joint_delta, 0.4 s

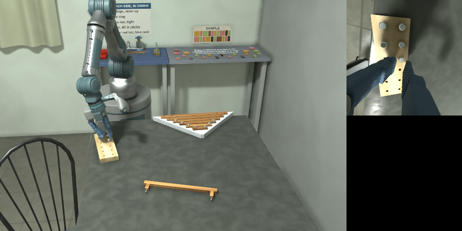R joints 37 26 116 21 43 -28, 437 -230 814, 10 23 -97, 41 88 25, 19. Torso joints 51. Base. Camera 1701 -596 1584, -78 43 -46, 48 88 0

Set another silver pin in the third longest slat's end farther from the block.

R497513505508482493500 B500500500
